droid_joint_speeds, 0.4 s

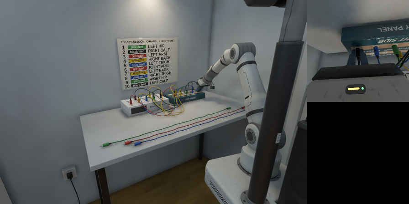R joints 12 32 86 34 28 -49, 778 -98 70, 64 13 -76, -20 98 0, 13. Torso joints 270. Base. Camera -399 573 427, 92 -22 -32, -24 -97 -4

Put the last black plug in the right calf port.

[0.00, 0.00, -0.01, -0.01, 0.00, 0.01, 0.75, 0.001, 0.000, 0.000, 0.000]
